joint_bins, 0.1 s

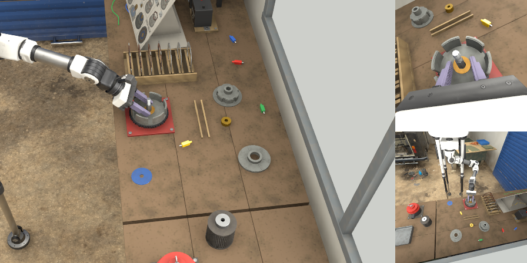R joints -106 72 105 122 127 39 -19, 698 227 851, 76 -10 -64, -12 -99 1, 41. Torso joints 660. Base. Camera 758 -1023 2274, 6 63 -78, 100 -2 6

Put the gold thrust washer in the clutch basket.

128 128 128 128 128 128 128 129 128 128 128 128
